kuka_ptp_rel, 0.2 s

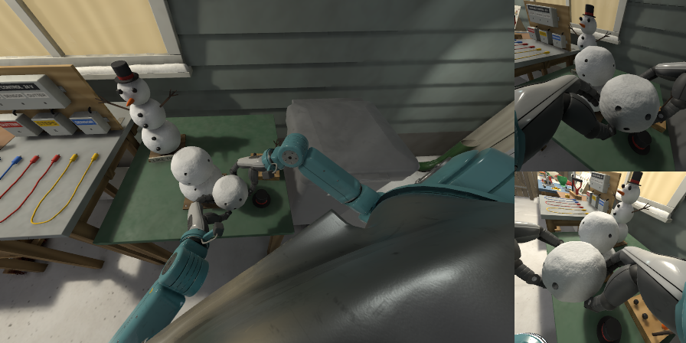R joints 4 32 -11 126 46 -71 25, 390 -157 214, -12 44 -89, 97 23 -1, 58, tips 13 11 125, 19 87 125, 4 81 125. L joints 17 18 -65 120 -21 -63 109, 366 -68 208, 21 -73 -64, -96 -29 1, 55, tips 14 -13 124, 19 -84 125, 4 -82 125. Torso joints 355. Base. Head -33 54. Camera 114 -40 701, 49 -32 -81, -55 -84 0

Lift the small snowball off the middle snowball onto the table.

R: PTP_REL {A1 -1.60, A2 -1.10, A3 -1.47, A4 -5.11, A5 -0.71, A6 5.15, A7 -4.21}
R: GRIP(43.9)
L: PTP_REL {A1 -1.82, A2 -0.04, A3 -0.29, A4 -5.97, A5 -3.84, A6 5.87, A7 3.65}
L: GRIP(40.0)
